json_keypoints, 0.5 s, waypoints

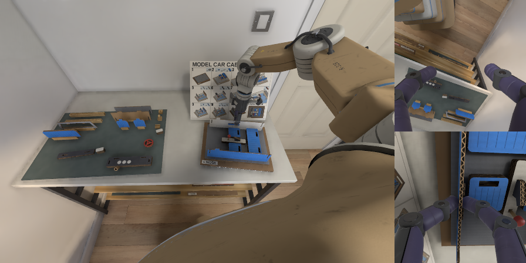R 419 -470 83, -3 4 -100, -79 61 5, 2, tips 0 -9 146, 0 9 147. L 179 297 503, 0 1 -100, 4 100 1, 60, tips 0 39 146, 0 -38 146. Base. Head -31 52. Camera 80 -40 651, 53 -32 -78, -52 -85 0
{"right": {"points": [423.3, -474.8, 202.5, 427.6, -477.0, 82.1, 410.6, -463.9, 83.2], "thumb": [0.0, -9.4, 146.1], "index": [0.0, 8.7, 147.1]}, "left": {"points": [179.2, 295.8, 623.4, 181.2, 336.5, 503.7, 177.8, 256.8, 503.1], "thumb": [0.0, 38.6, 145.8], "index": [0.0, -37.8, 146.4]}, "base": [0.0, 0.0, 0.000], "head": [-0.549, 0.900]}

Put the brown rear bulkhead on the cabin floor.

{"right": {"points": [423.3, -474.7, 202.4, 433.9, -481.7, 81.6, 404.4, -458.9, 83.5], "thumb": [0.0, -16.9, 146.1], "index": [0.0, 17.7, 147.1]}, "left": {"points": [179.3, 295.7, 623.3, 181.3, 336.7, 503.6, 177.9, 256.5, 503.0], "thumb": [0.0, 38.8, 145.9], "index": [0.0, -38.1, 146.4]}, "base": [-0.1, -0.1, 0.000]}
